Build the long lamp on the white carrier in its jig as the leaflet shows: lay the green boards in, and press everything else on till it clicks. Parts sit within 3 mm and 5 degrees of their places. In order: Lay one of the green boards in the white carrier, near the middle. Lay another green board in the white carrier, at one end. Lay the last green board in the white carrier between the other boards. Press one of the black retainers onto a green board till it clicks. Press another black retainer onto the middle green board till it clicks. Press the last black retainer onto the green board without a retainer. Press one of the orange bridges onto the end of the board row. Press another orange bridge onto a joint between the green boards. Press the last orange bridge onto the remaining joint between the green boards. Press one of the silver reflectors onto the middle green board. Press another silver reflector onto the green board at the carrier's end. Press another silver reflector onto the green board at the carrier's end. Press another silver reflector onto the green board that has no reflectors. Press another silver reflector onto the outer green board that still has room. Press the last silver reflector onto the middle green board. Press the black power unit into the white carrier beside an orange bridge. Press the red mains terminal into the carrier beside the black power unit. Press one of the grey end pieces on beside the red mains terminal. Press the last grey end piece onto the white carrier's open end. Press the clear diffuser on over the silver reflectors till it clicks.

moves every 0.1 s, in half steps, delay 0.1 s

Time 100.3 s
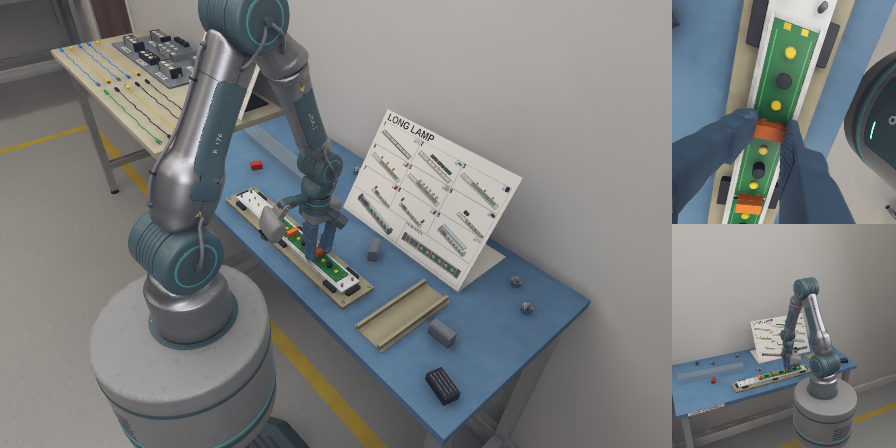C540 R489704466491599493423489438029e467554442

hold
hold
hold
R499498497
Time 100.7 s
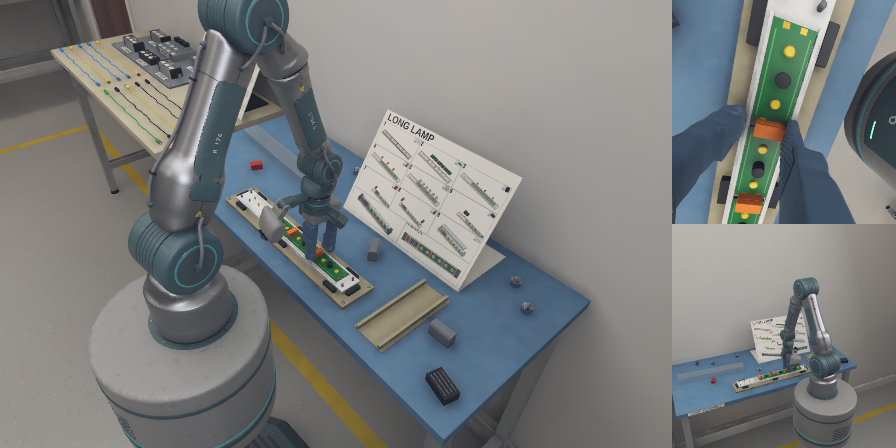C540 R489704466492599493423489438041e467554442

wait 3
R497496496
R494492495
R495480496
R499470502500500500492
R503472526
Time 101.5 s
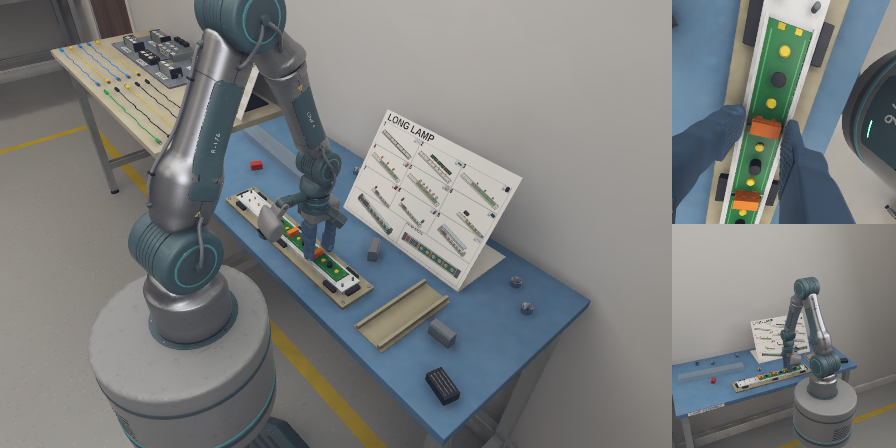C540 R489702466492599493423489438041e465552440

R507480554
R513488582
R517492602
R517496611
